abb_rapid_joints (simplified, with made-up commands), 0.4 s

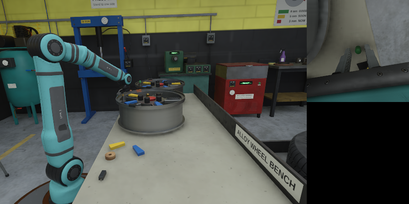R joints -1 -2 120 0 62 -23, 594 11 18, 0 0 -100, -40 91 0, 32. Base. Camera -382 -809 435, 82 49 -28, 51 -86 -3
MoveAbsJ [-1.1,-2.1,119.5,0.0,62.4,-22.7], v10, fine, tool0;
g_MoveTo 32.4;
Set_base [0.0,0.0,0.0];

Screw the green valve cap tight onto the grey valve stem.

MoveAbsJ [-1.1,-2.0,119.8,0.0,62.1,-22.7], v10, fine, tool0;
g_MoveTo 0.4;
